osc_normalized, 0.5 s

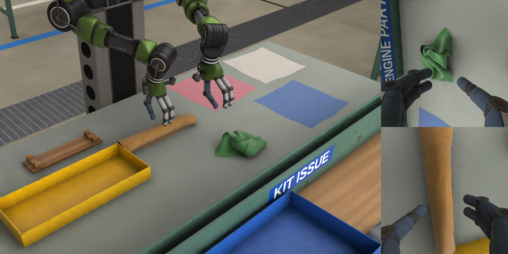R 283 -114 868, 21 -1 -98, 98 -3 21, 60, tips 0 -39 145, 12 39 147, -12 39 147. L 432 31 931, 48 -1 -88, -88 2 -48, 40, tips 0 29 146, 12 -28 147, -12 -28 147. Base. Camera 1316 -1024 1724, -58 60 -54, 71 70 2

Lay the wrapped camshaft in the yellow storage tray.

[-0.001, -0.001, -0.149, 0.009, 0.161, 0.001, -0.04, 0.000, -0.026, 0.000, 0.000, 0.018, 0.000, 0.000, 0.019, 0.000, 0.003, 0.001, -0.001, 0.000, 0.000, 0.000, 0.36, 0.000, 0.000, 0.000, 0.000, 0.000, 0.000, 0.000, 0.000, 0.000, 0.000, 0.000, 0.000]
